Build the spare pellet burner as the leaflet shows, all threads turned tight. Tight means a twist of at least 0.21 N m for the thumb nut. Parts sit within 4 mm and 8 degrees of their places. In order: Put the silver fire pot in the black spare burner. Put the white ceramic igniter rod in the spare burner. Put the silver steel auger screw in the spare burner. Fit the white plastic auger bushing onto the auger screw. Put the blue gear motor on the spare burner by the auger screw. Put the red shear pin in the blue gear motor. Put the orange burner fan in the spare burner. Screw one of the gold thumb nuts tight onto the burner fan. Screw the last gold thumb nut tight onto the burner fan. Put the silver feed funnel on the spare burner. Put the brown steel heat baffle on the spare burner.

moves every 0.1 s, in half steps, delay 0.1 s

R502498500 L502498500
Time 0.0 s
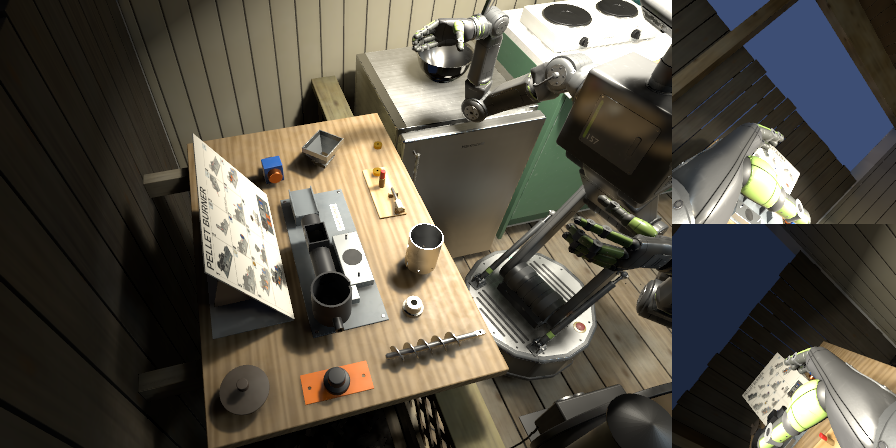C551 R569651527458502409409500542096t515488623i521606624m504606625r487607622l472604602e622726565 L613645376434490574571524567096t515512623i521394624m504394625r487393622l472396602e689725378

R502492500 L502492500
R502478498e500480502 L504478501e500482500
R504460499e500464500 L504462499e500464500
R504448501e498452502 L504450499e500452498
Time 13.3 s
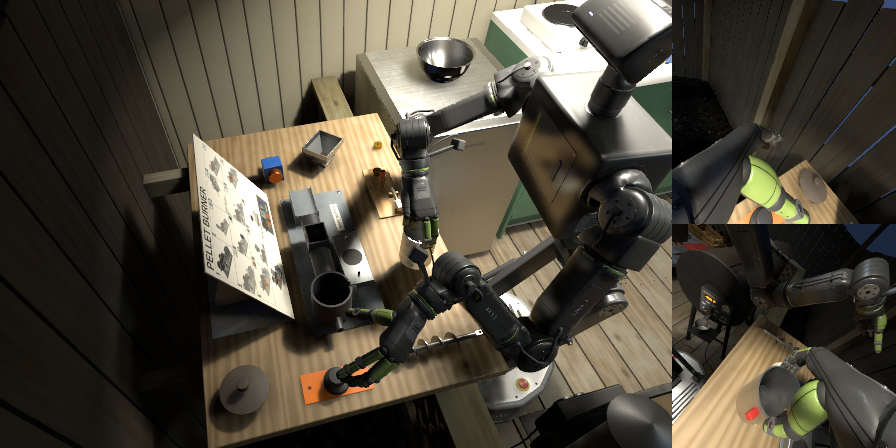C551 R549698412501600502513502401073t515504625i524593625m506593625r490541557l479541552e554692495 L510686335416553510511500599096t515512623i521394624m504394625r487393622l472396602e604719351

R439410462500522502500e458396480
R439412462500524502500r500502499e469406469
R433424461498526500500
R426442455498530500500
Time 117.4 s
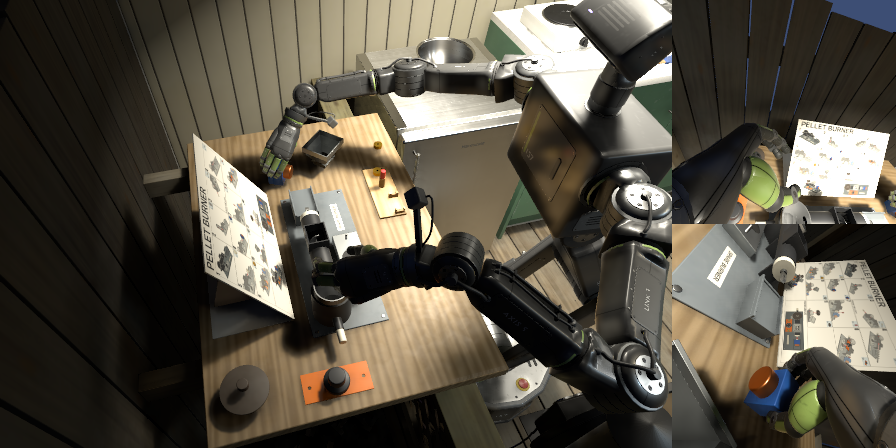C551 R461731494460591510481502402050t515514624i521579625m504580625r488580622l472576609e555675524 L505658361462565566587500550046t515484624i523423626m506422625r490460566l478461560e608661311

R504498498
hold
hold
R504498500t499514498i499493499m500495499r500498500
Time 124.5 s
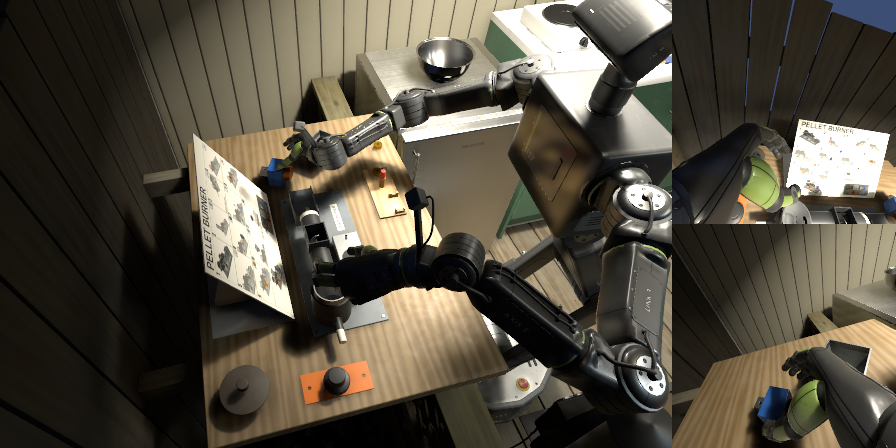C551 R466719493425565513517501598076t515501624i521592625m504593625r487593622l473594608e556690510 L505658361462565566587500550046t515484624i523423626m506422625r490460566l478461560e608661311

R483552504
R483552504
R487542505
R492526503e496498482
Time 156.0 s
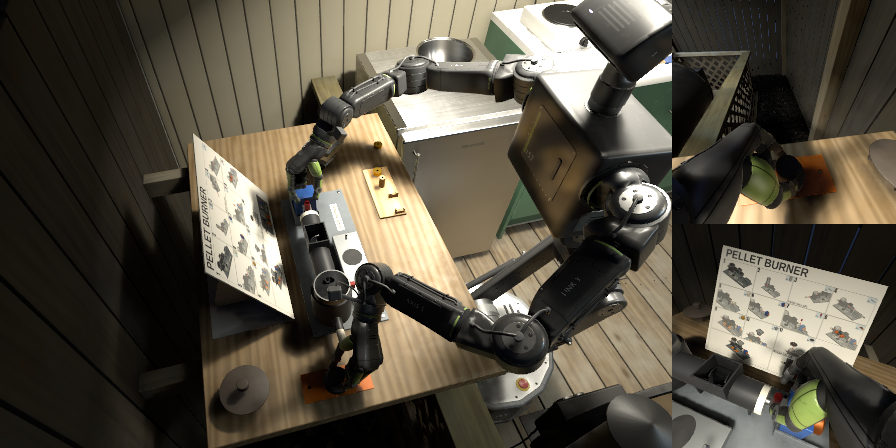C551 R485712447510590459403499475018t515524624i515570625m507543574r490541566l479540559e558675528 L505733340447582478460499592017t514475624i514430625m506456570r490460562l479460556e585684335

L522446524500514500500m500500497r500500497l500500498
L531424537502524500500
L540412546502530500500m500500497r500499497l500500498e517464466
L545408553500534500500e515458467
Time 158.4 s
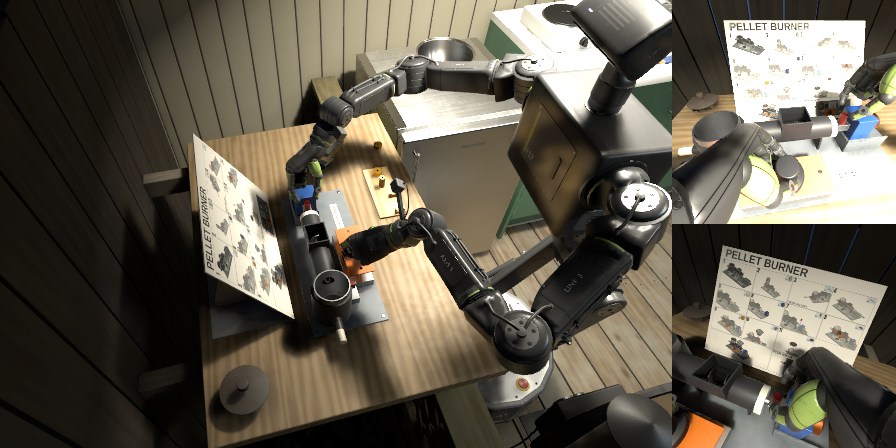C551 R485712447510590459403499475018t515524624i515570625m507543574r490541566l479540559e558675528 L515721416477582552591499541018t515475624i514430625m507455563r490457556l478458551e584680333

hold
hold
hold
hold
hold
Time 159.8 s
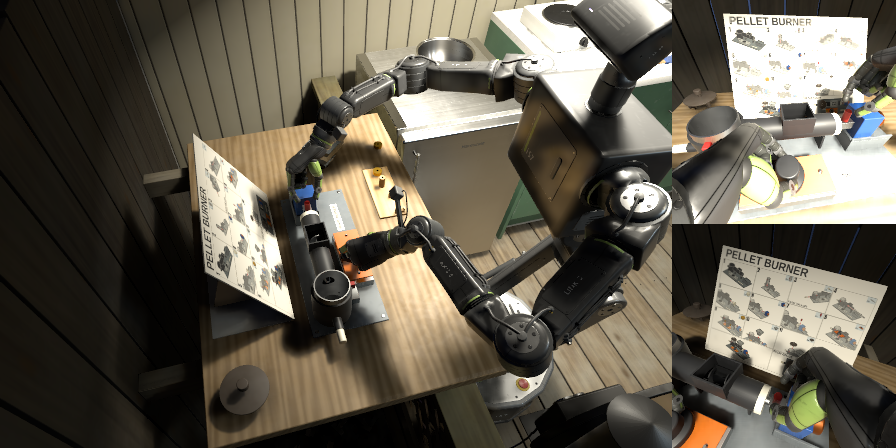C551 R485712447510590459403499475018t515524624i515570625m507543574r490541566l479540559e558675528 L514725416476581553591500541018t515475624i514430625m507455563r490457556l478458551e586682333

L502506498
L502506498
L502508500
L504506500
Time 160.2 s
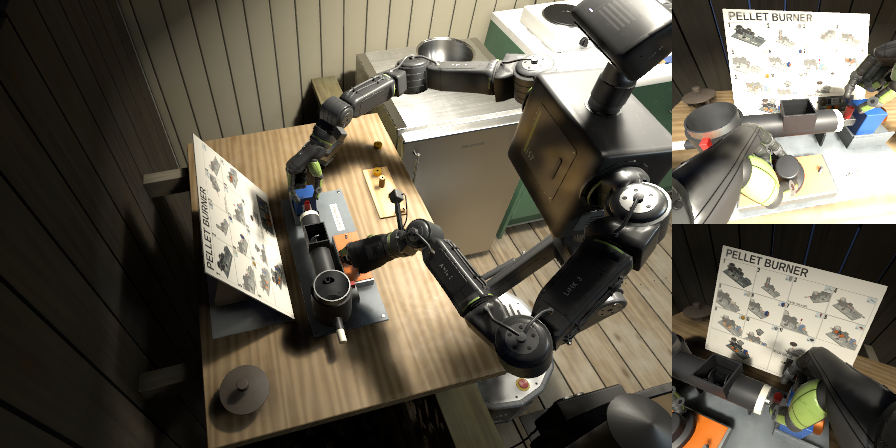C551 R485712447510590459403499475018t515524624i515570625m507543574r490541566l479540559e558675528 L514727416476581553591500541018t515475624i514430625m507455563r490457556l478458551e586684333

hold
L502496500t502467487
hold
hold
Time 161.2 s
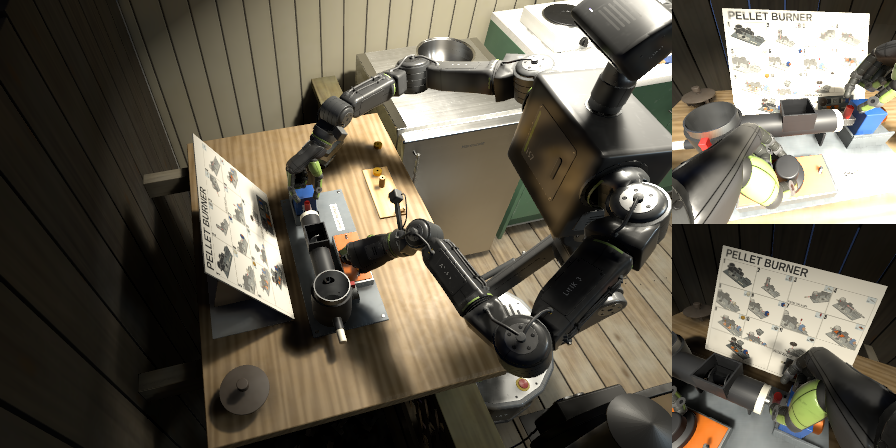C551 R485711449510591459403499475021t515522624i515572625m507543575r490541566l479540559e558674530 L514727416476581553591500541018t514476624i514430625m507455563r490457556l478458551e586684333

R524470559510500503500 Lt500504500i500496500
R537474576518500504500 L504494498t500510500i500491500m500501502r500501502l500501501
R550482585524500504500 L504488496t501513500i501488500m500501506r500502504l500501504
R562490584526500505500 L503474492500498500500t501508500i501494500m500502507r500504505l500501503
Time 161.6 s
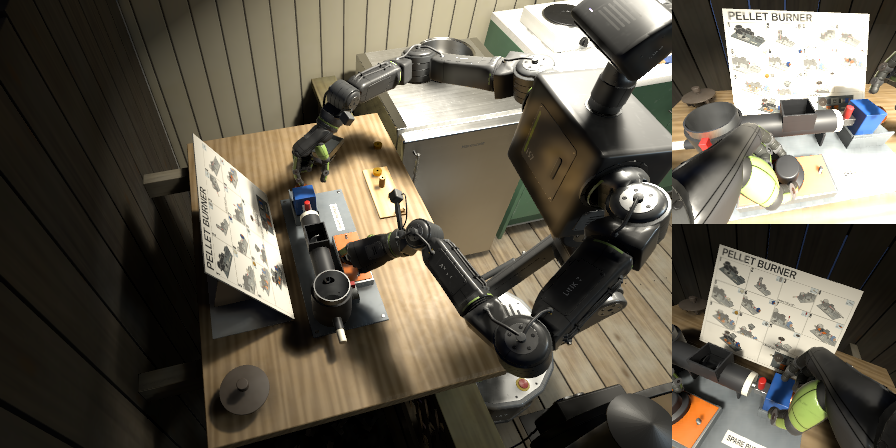C551 R490706463508594468403499475026t515518624i515575625m507543575r490541566l479540559e565670541 L514726416476581553591500541028t514483624i514423625m507456564r490457557l478459551e586683333

R573496579528500505500 L501460488502494502500m500501507r500502506l501501505
R582498570526500505500 L494442481504484504500m500500505r500500504
R590500563524500504500 L486428477504474504500m500499504r500499503l500500503e488476501
R593502559522498502500 L475416471505462507500t500499500r500500502l500500502e479472510
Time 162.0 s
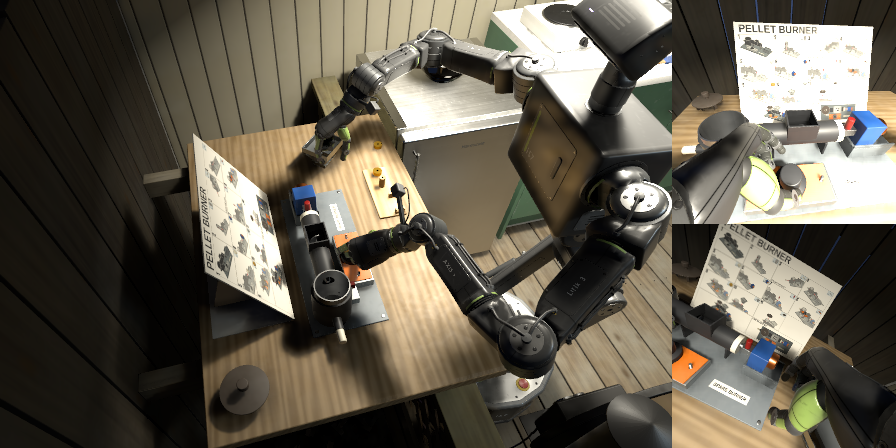C551 R508705482503599488403500476026t515518624i515575625m507543575r490541566l479540559e578666554 L512714412469580552586501551036t515488624i515419625m507457573r490459563l478460557e585679332

R591508557518498502500 L467412465507454509500r500500502l500500502e476476518
R585526551514500501500 L460422456507452511500r500500502e478480518
R580542544510500501500 L455438447507452511500e480484518
R567554535506500499500 L450462433507454509500l501501501e487492513
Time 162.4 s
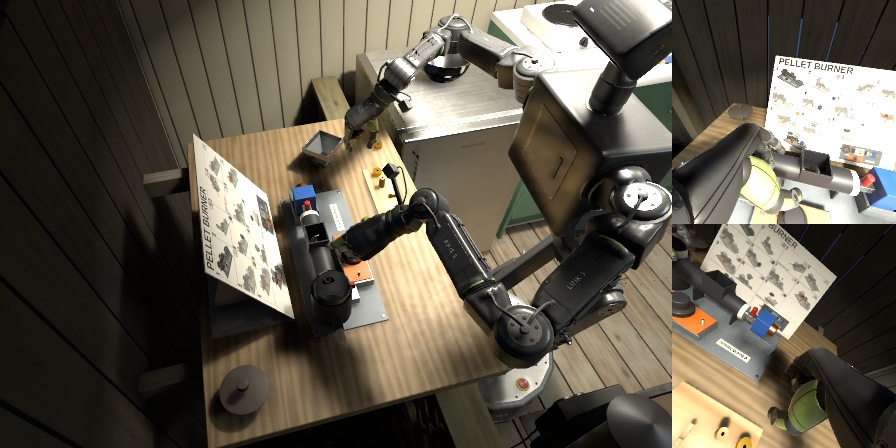C551 R524710493501600498403500475026t515518624i515575625m507543575r490541566l479540559e594662564 L505699404449575543567503574035t515488624i515419625m506456574r490460565l478460559e581675335

R552556525 L447484421507458509500e495500506
R537544516 L444498412507460509500e500504502
R523526508 L442504410505462509500e500506504
R512512503 L443512408505466507500e500506504
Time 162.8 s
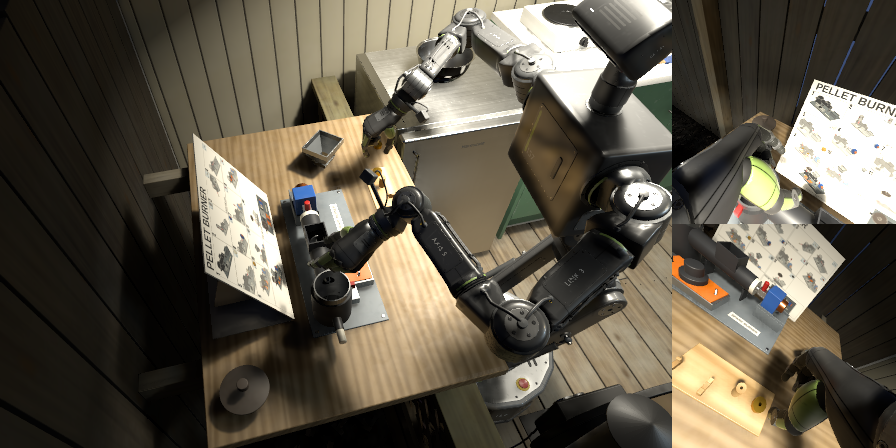C551 R534720499501600500403501475026t515518624i515575625m507543575r490541566l479540559e602661567 L492696387433569528541502591035t515488624i515419625m506456574r490460566l479461560e580675336

L447516408505470507500e500506502
L453522405503476506500e504506496
L459528406502484504500e509506491
L463532402
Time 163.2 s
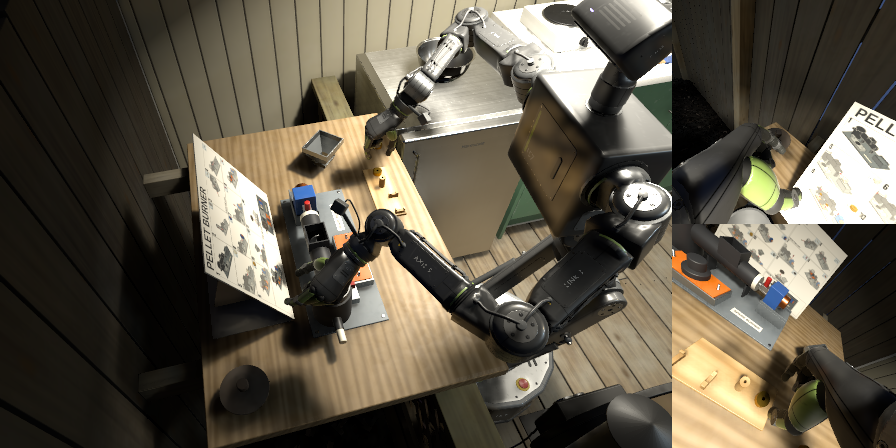C551 R534721499501600500403501475026t515518624i515575625m507543575r490541566l479540559e602660567 L481700367426565516522500598035t515488624i515419625m506456574r490460566l479461560e582676335

L465538402
L468540400500498500500
L467540404
L470536413e502502500
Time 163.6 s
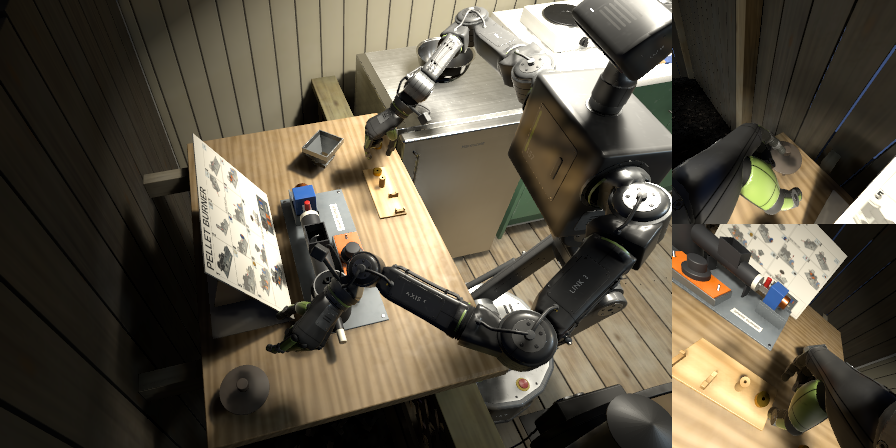C551 R534721499501600500403501475026t515518624i515575625m507543575r490541566l479540559e602660567 L472710343426565515519500598035t515488624i515419625m506456574r490460566l479461560e584679333

L475530425e498500504
L483520446e495500506
L491512469
L497502486
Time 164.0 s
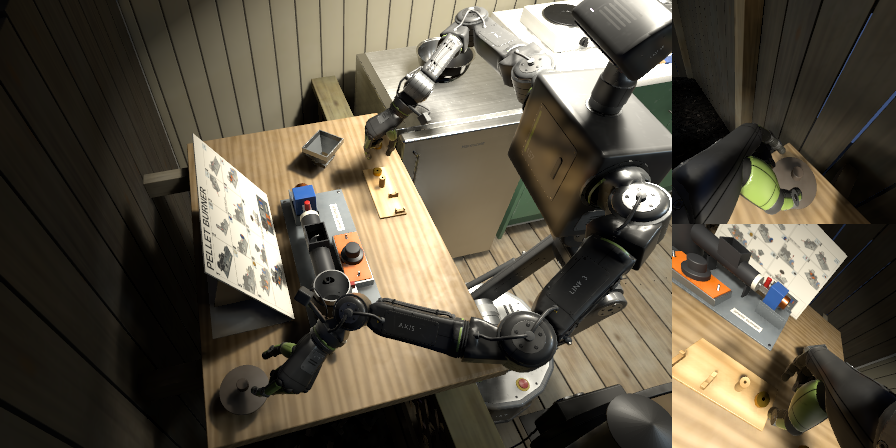C551 R534721499502600500403501475026t515518624i515575625m507543575r490541566l479540559e602661567 L468715331426565515519500598035t515488624i515419625m506456574r490460566l479461560e584678333

hold
hold
hold
R502510498
R502524498
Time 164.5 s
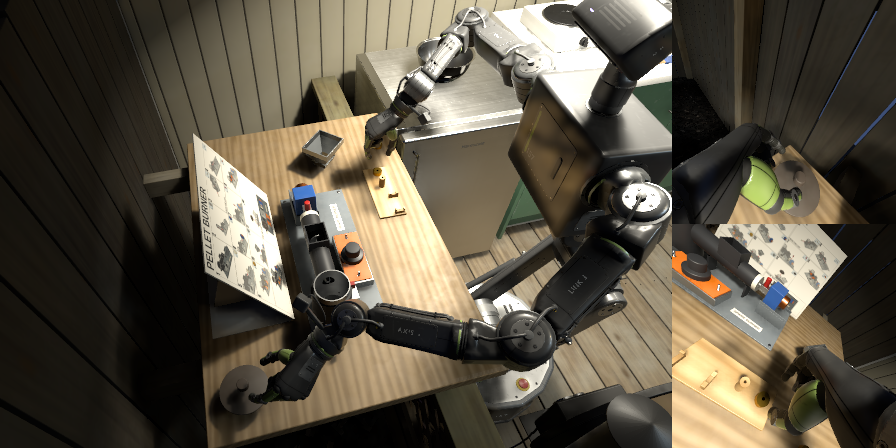C551 R534722499501600500403501475026t515518624i515575625m507543575r490541566l479540559e602661567 L468715330426565515519500598035t515488624i515419625m506456574r490460566l479461560e584678333

R500542498
R500556500502500502500
R502556500
R502544498
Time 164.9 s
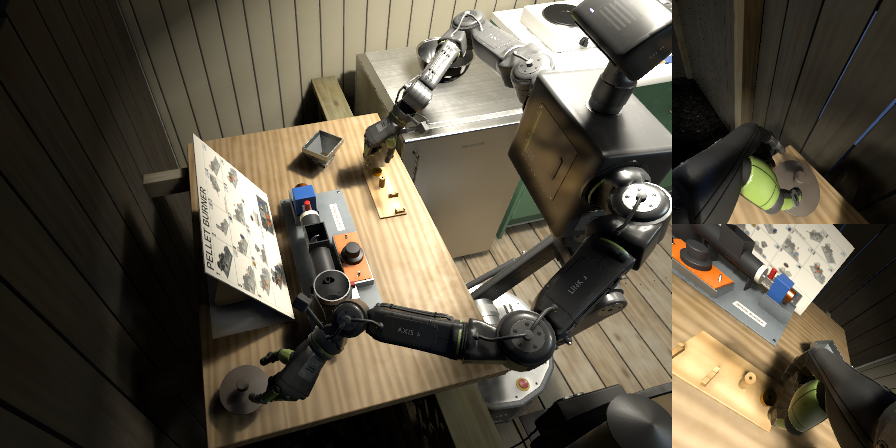C551 R534732499501600501403501475026t515518624i515575625m507543575r490541566l479540559e600664566 L468715330426565515519500598035t515488624i515419625m506456574r490460566l479461560e584679333

R502528498
R502516498
R502506500
hold
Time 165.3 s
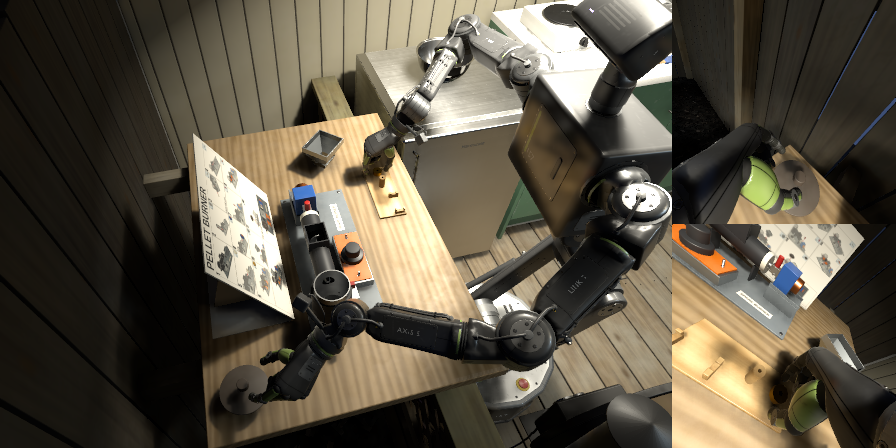C551 R534738499501600501403501475026t515518624i515575625m507543575r490541566l479540559e599666566 L468715330426565515519500598035t515488624i515419625m506456574r490460566l479461560e584679333

hold
hold
Rt500507500i500495500
hold
Ri500495500
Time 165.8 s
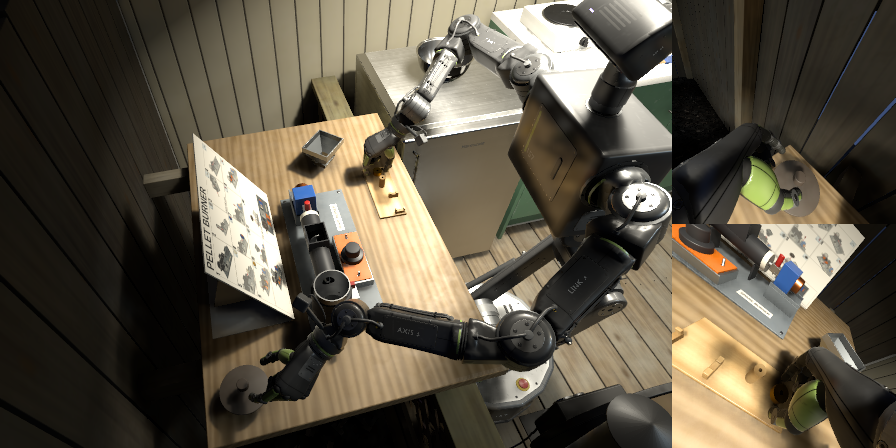C551 R534738499501600501403501475019t515523624i515572625m507543575r490541566l479540559e599666566 L468715330426565515519500598035t515488624i515419625m506456574r490460566l479461560e584679333

Rt500505500i500495500
Rt500504500i500495500
Rt500504500i500495500
Rt500501500i500499500
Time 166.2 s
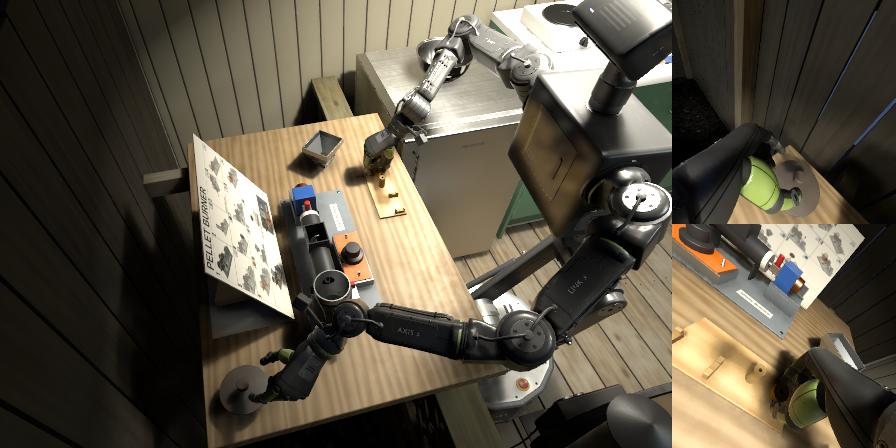C551 R534738499501600501403501475014t515527625i515567626m507543575r490541566l479540559e599666566 L468715330426565515519500598035t515488624i515419625m506456574r490460566l479461560e584679333

Rt501507498i501493498m500500499
Rt501513496i502487496m500500497r500500497l500500497
Rt501517495i502483495
R502496498m500500497r500500497
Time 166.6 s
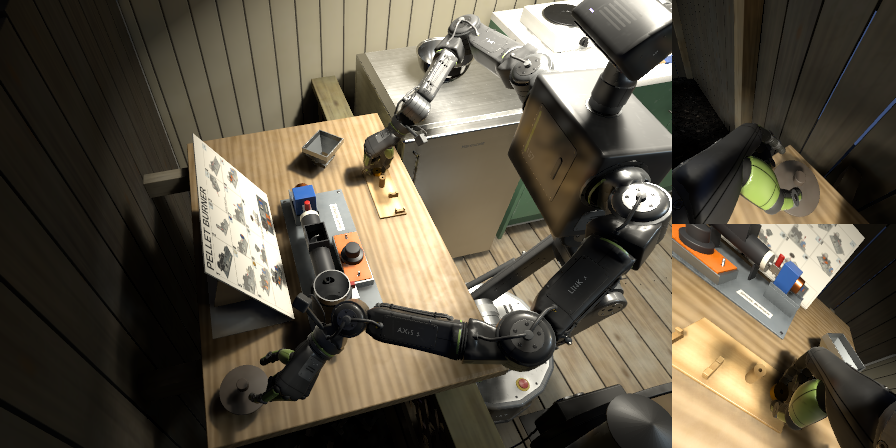C551 R534738499501600501403501475011t515528624i515566625m507544572r490541563l479540557e599666566 L468715330426565515519500598035t515488624i515419625m506456574r490460566l479461560e584679333

R502490498t501516495i502483495m500500497r500500497l501500498
R501476492m500500497l501501498
R499458486m500500497r500500497l500501498
R497440474500498500500m500500497r500500497l500500498
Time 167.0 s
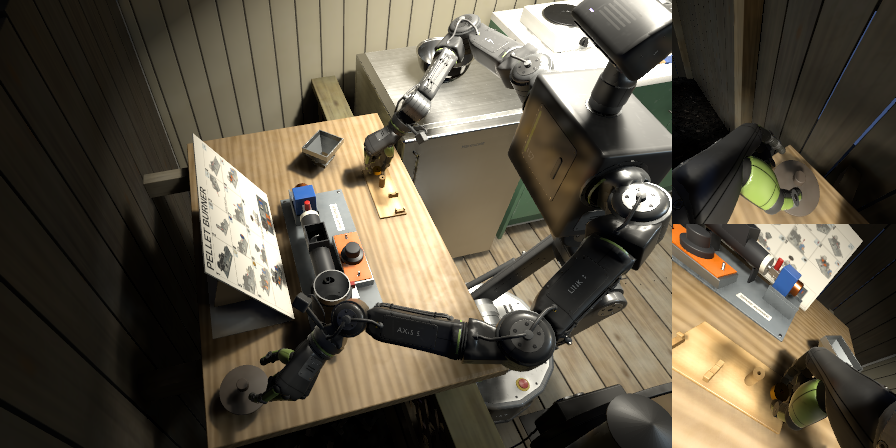C551 R534732497501600501403501475011t515529624i515566625m507544568r490540560l479541555e599665566 L468715330426565515519500598035t515488624i515419625m506456574r490460566l479461560e584679333

R496424459
R493422445m500500497r500501497l500500498e452498481
R491434431
R486452416m500500497l500501498
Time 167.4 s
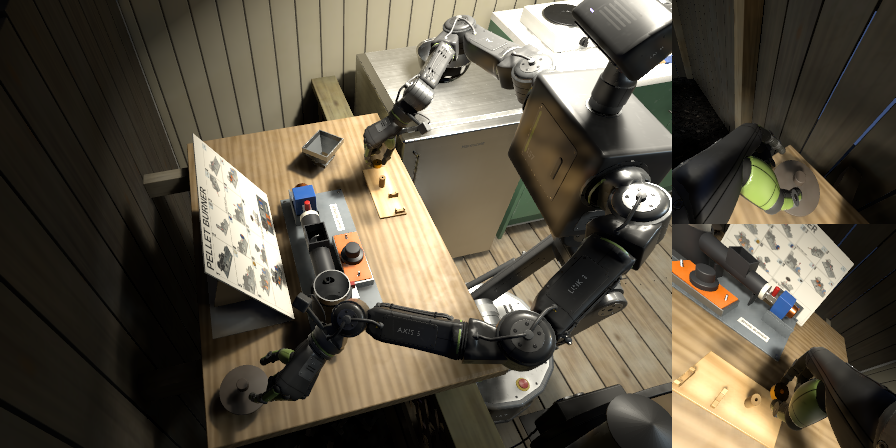C551 R532718486501600501403501475011t515529624i515566625m507544565r490541557l479540552e590665562 L468715330426565515519500598035t515488624i515419625m506456574r490460566l479461560e584679333

R485472404
R484488398500498500500m500501498r499501499l500501499
R484496394
R484496394
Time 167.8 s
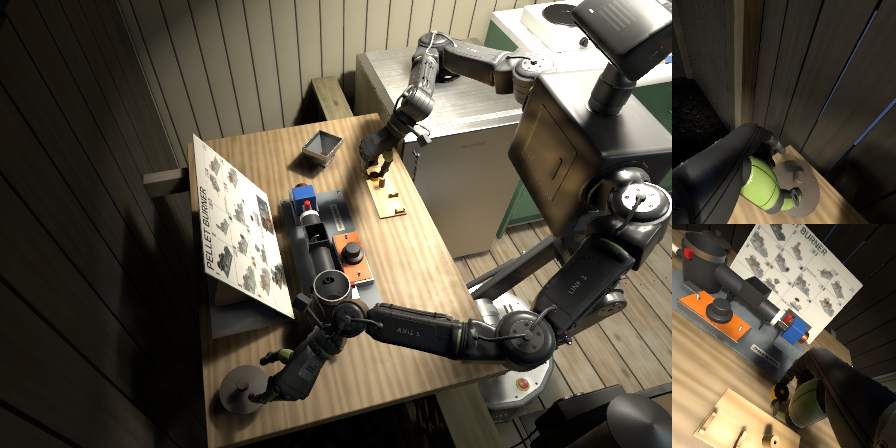C551 R528715462501600501404501474011t515529624i515566625m507545563r490542556l478542551e570672546 L467715330426565515519500598035t515488624i515419625m506456574r490460566l479461560e584679333

R484496392e423516402
R484498392e432508399
R484498394500498500500
R484498394
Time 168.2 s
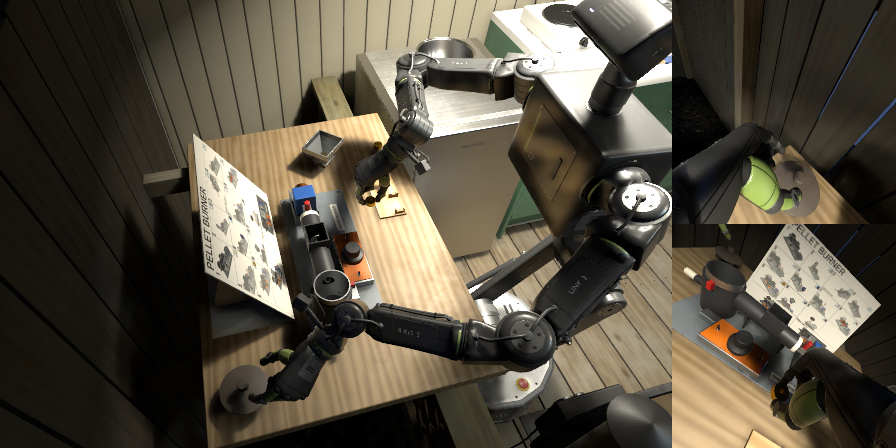C551 R525715442501600501404502473011t515529624i515566625m507545563r490542556l478542551e555674525 L468715330426565515519500598035t515488624i515419625m506456574r490460566l479461560e584678333

R484496394
R484500396498498502500
R484506398
R485518404e487504406
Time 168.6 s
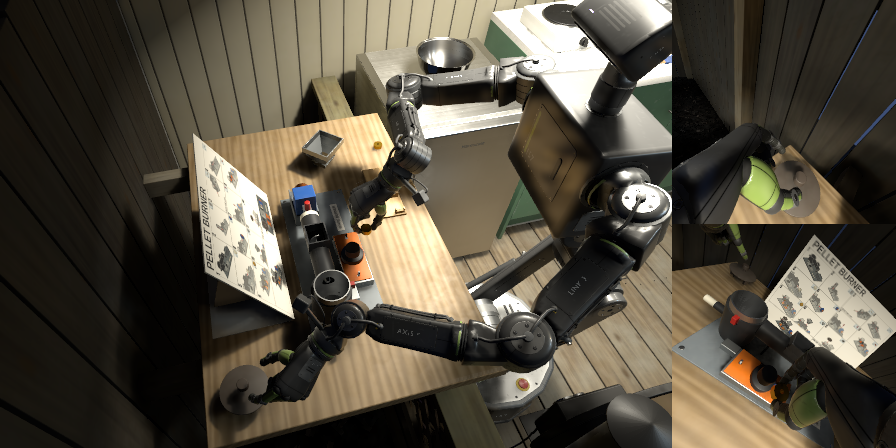C551 R521716418501600501404502472011t515529624i515566625m507545563r490542556l478542551e549676502 L468715330426565515519500598035t515488624i515419625m506456574r490460566l479461560e584678333

R486528416
R486534436
R490538461t500516496r500501500
R494530481
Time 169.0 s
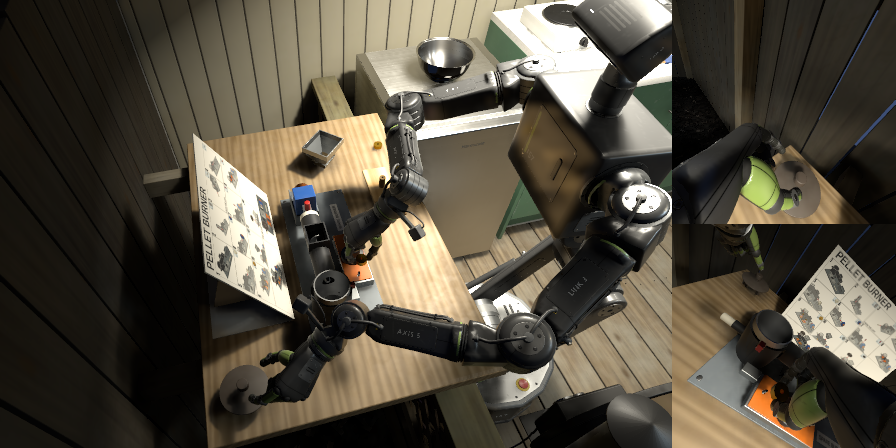C551 R519723403501600501404502472011t515529624i515566625m507545563r490542556l478542551e549678488 L468715330426565515519500598035t515488624i515419625m506456574r490460566l479461560e584678333

R496518496
R500510502500498500500
hold
hold
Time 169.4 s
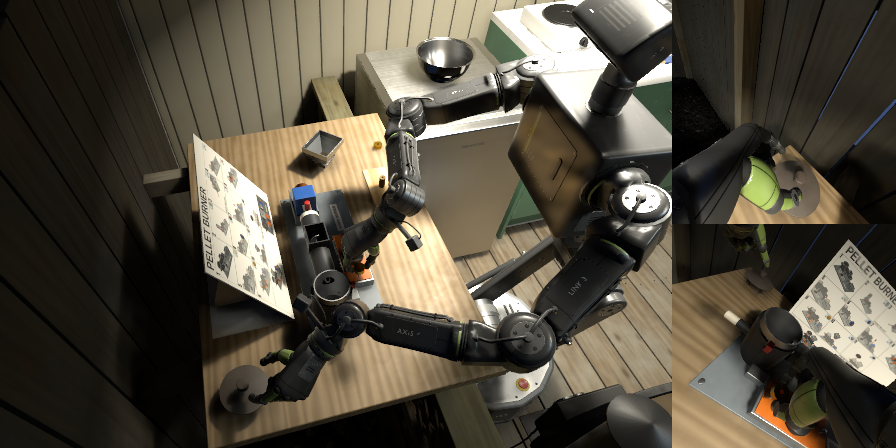C551 R518726403501600501404502471011t515528624i515565625m507545563r490543556l478542551e550680487 L468715330426565515519500598035t515488624i515419625m506456574r490460566l479461560e584678333

hold
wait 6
R502496504
hold
hold
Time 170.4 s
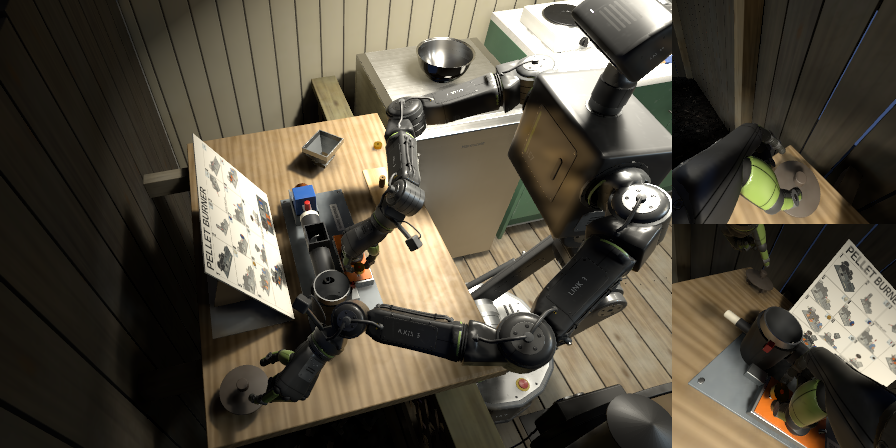C551 R518726403501600501404502471011t515528624i515565625m507545563r490543556l478542551e550680487 L468715330426565515519500598035t515488624i515419625m506456574r490460566l479461560e584678333

hold
R502498502498500500500
R502500504496502500500
R504502504
R504504504496500500500
R504506502
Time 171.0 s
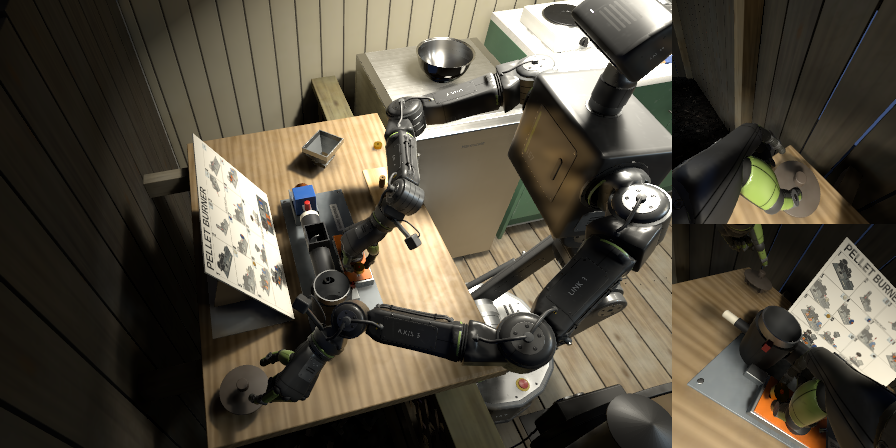C551 R518727403502600499404501472011t515528624i515565625m507545563r490543556l478542551e550681488 L468715330426565515519500598035t515488624i515419625m506456574r490460566l479461560e584678333

R504508502
R502508502
R502510502
R502510502
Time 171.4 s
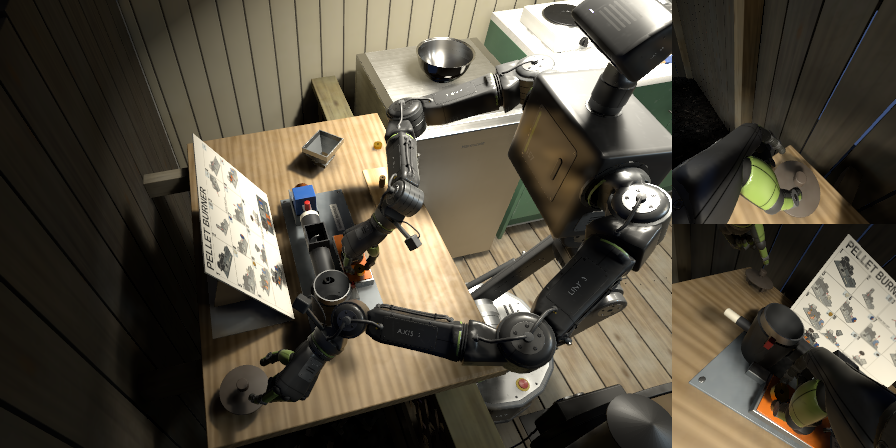C551 R518729403502600498404501472011t515529624i515565625m507545563r490543556l478542551e550682489 L468715330426565515519500598035t515488624i515419625m506456574r490460566l479461560e584678333

R502508502
R502504502500510502500
R502502502500524500500
R502498502500496500500
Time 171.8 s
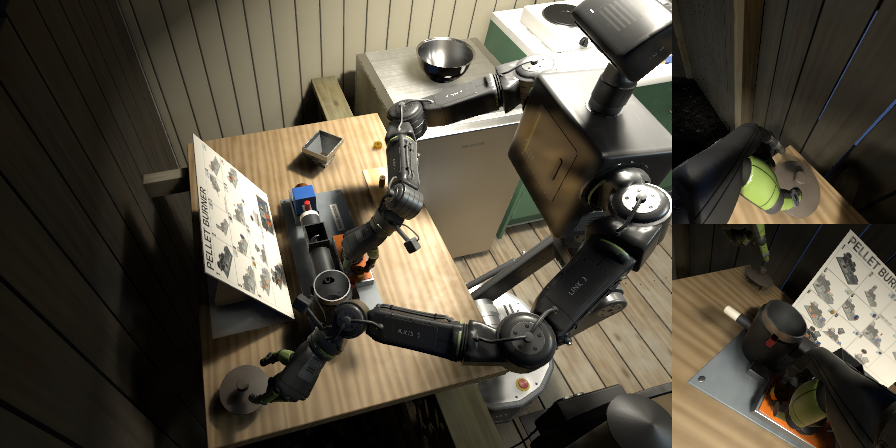C551 R518730403501600498403500477012t514528624i515565625m507545563r490543556l478542551e551684487 L468715330426565515519500598035t515488624i515419625m506456574r490460566l479461560e584678333

hold
hold
hold
R502498502
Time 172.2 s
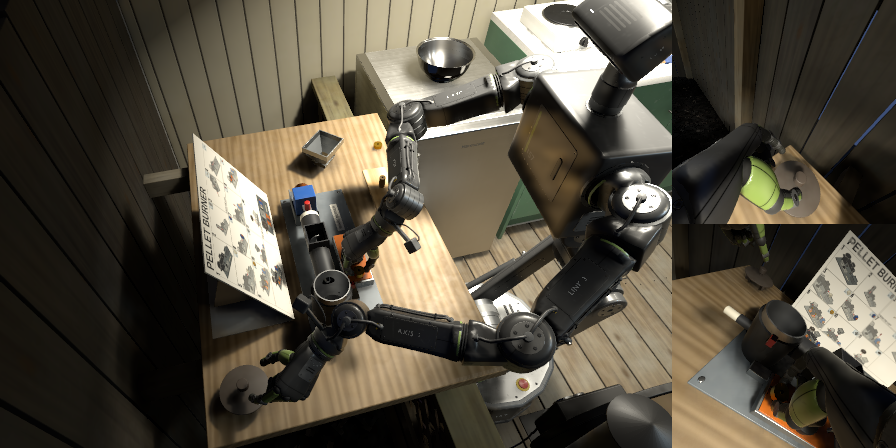C551 R518730403501600498404501473012t515528624i515565625m507545563r490543556l478542551e551683488 L468715330426565515519500598035t515488624i515419625m506456574r490460566l479461560e584678333

hold
R502498502500504500500t500512496i502487496
R502496502500516500500t500504499i501496499
R500496502502530498500t500499500i500501500
R500496502502538498500t500497500i500503500
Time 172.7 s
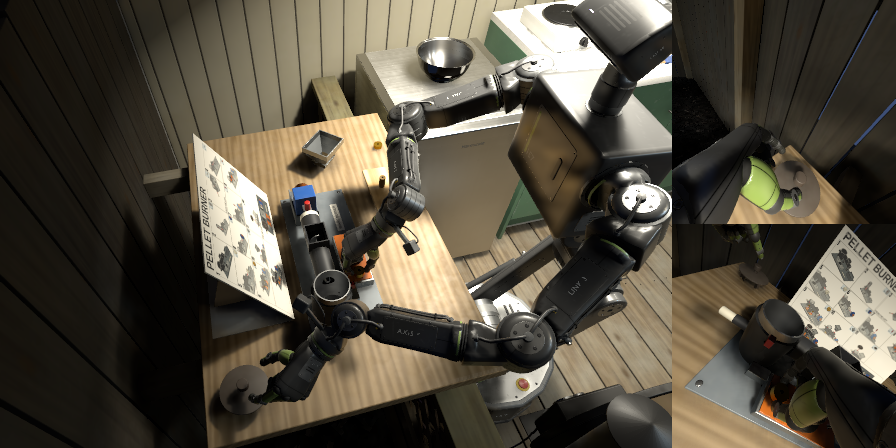C551 R518730403502600498401502484014t514527624i515566625m507545563r490543556l478542551e551684485 L468715330426565515519500598035t515488624i515419625m506456574r490460566l479461560e584678333

R500494500502536500500i500503500
R502496484502522500500t501499500e502492456
R503496470
R514496477m500500502r500499501l500499501
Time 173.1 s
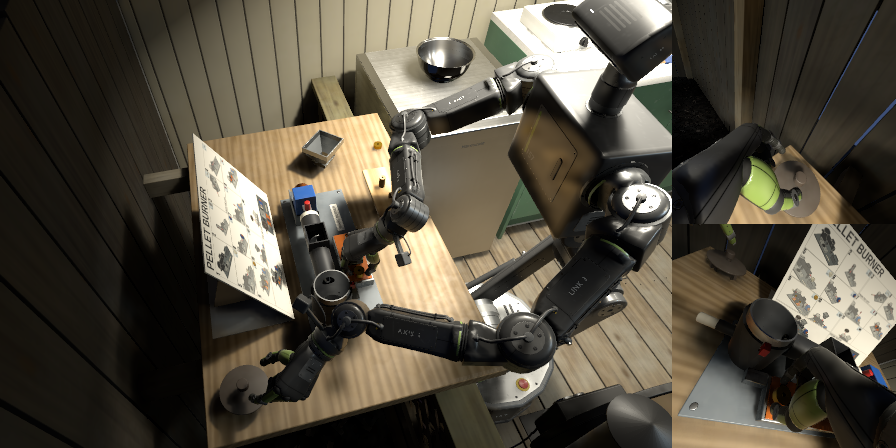C551 R518730400502600499400502501017t514524624i515569625m507545563r490543556l478542551e552683477 L468715330426565515519500598035t515488624i515419625m506456574r490460566l479461560e584678333

R527496495m500499506r500498504l500499504
R528498519r500499504l500499503
R518498540m499500506r500499507l501499505
R509500551m499500505l501499504
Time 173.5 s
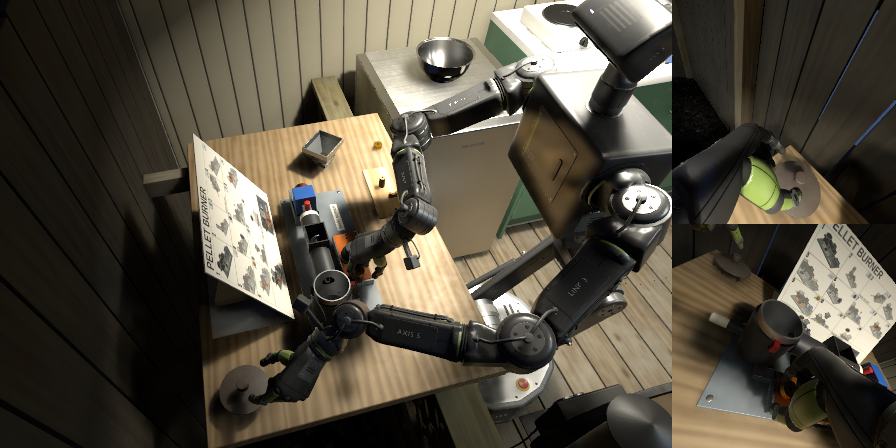C551 R522729402501600499400501500022t514524624i517579626m506544570r490541562l478540556e552684479 L468716329426565515519499598035t515488624i515419625m506456574r490460566l479461560e584678333

R500502558i499492499l501499503
R478500538i499487499
R451498511500502500500i500490499r500500501l500500501
R454498481i499498500m500500501e497484472
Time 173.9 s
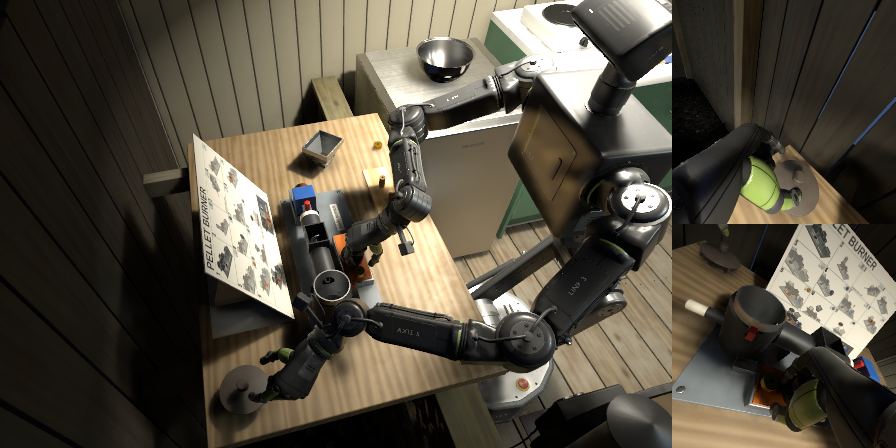C551 R515730408502600499400502502016t514524624i515567625m506544572r490541565l479539558e551684485 L468715330425565515519500598035t515488624i515419625m506456574r490460566l479461560e584678333

R476500461i500501500m500500502r500500501l500500501
R492498455i500502500
R505496452t509505500
R531496467t515510500
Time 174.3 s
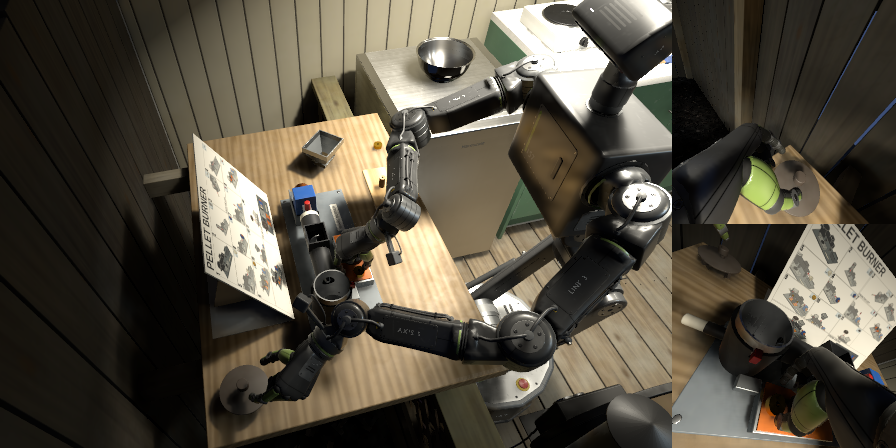C551 R514730400502600500400502501027t507514625i515569625m506543574r490541565l478539559e552683476 L468715330425565515519500598035t515488624i515419625m506456574r490460566l479461560e584678333

R551498491t514515499i500501500
R546500519t504505499
R526496541t499500500e494504536
R513496552t496498501r500500501e494500544
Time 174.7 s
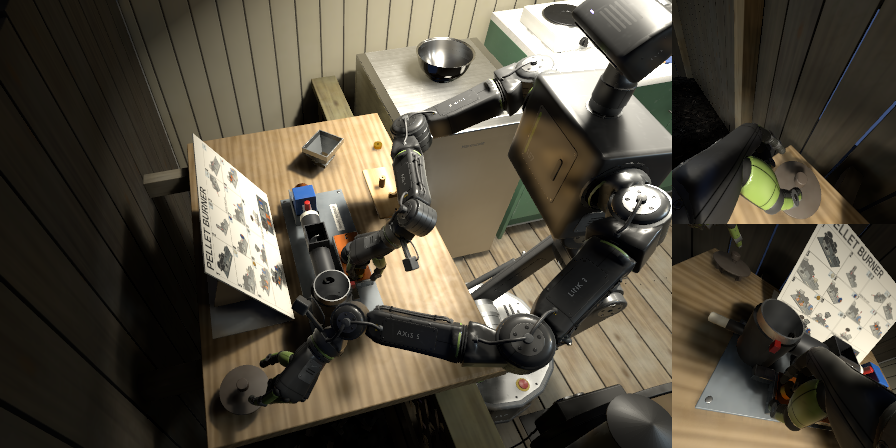C551 R522729400501600498400501501018t518526624i517576626m506544574r490541565l478539559e552685479 L467716329426565515519499598035t515488624i515419625m506456574r490460566l479461560e584678333

R502500557i499493499e496500544
R478500536i499487498
R449498509i499491499
R454498481i499498500
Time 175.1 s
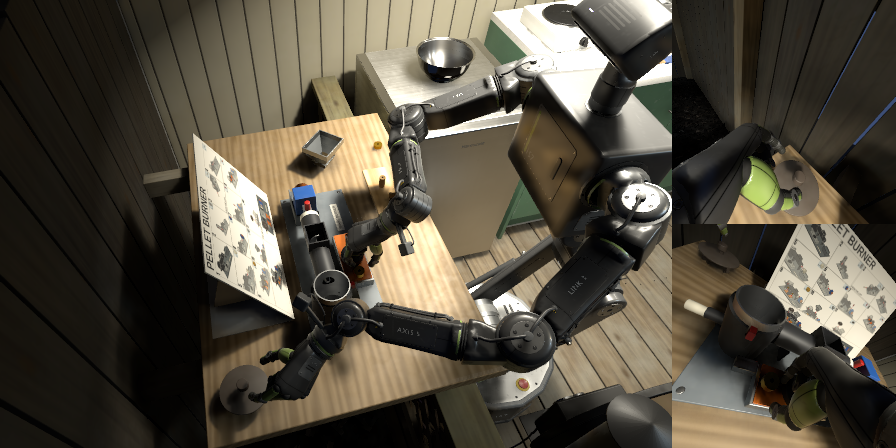C551 R515730408502600499400502502016t515525625i515567625m506544574r490541566l478539559e551684485 L468715330425565515519500598035t515488624i515419625m506456574r490460566l479461560e584678333

R478498462i500501501
R494498455i500502500
R505498452t509504500
R530496465t515510500
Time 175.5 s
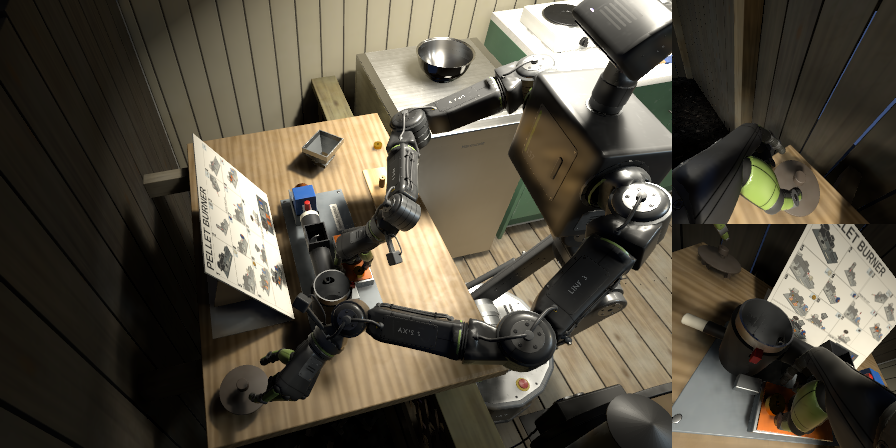C551 R515730399502600499400502501024t511517625i515569625m506544574r490541566l478539559e552683476 L468715330426565515519500598035t515488624i515419625m506456574r490460566l479461560e584678333

R551498489t513514499e502504496
R548500519t503505499
R526496541t498500500
R511498553
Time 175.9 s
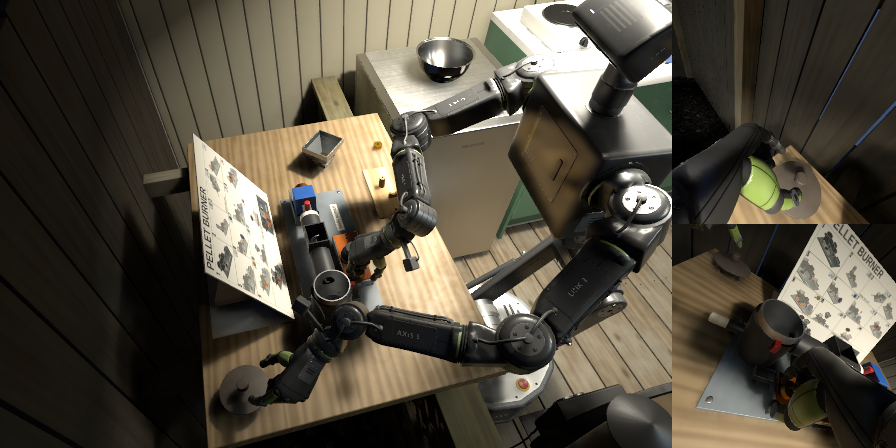C551 R522729401501600499400501501020t517526624i516579626m506544574r490541566l478539559e552684479 L467716329426565515519499598035t515488624i515419625m506456574r490460566l479461560e584678333

R502500559i499493499
R478500536t499499500i499488499
R449498509i500491499
R454498481i500498500
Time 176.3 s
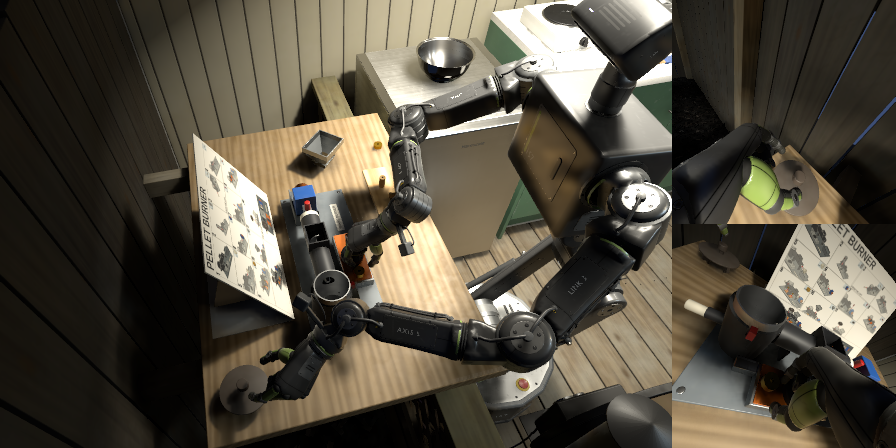C551 R517730408502600499400502502016t515525624i515568625m506543574r490541566l478539559e551684485 L468715331425565515519500598035t515488624i515419625m506456574r490460566l479461560e584678333

R477498464i500501500
R492498455
R503496452t509505500e505492452
R530496465t515511500e503494472
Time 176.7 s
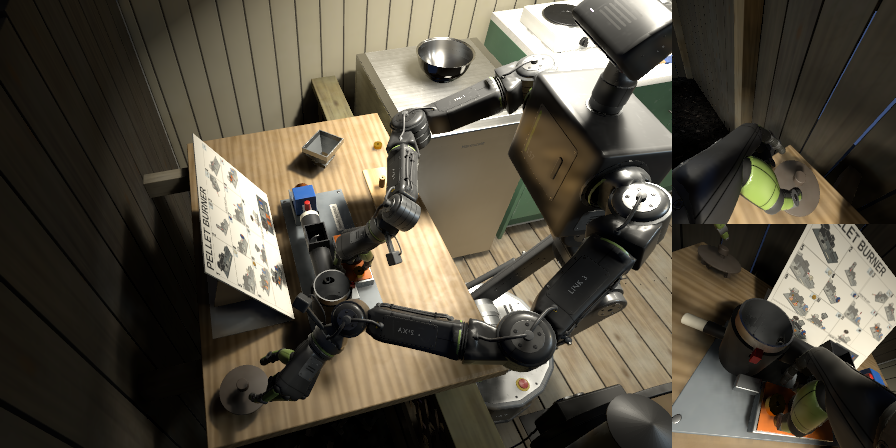C551 R514730400502600500400502501028t508513625i515569625m506544574r490541566l478539559e552683476 L468715330425565515519500598035t515488624i515419625m506456574r490460566l479461560e584678333

R551498491t512515499
R548498519t503505500
R528498541t498500500
R513498552t497498500
